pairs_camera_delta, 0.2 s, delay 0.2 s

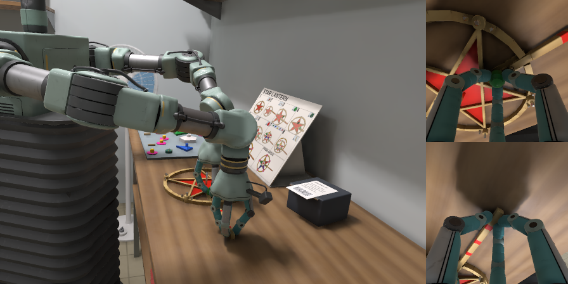R 36 203 750, -6 96 28, -96 2 -28, 7, tips 0 -16 146, 6 7 144, -6 6 143. L -4 138 936, -6 96 28, 14 29 -95, 17, tips 0 17 145, 14 -10 145, -14 -7 145. Base. Camera 418, 6 -96 -28

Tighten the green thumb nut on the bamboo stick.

R: position x=+0 y=+0 z=+0 rotation rx=+0.0 ry=-0.1 rz=+0.1 grip=-7 thumb thumb_x=+0 thumb_y=+12 thumb_z=-6 index index_x=-6 index_y=-10 index_z=-5 middle middle_x=+8 middle_y=-7 middle_z=-6 | L: position x=+0 y=-2 z=+0 rotation rx=+0.2 ry=-3.3 rz=-0.9 grip=-15 thumb thumb_x=+0 thumb_y=-9 thumb_z=-4 index index_x=-11 index_y=+10 index_z=-7 middle middle_x=+13 middle_y=+6 middle_z=-6 | base forward=+0 left=+0 turn_left=+0.0
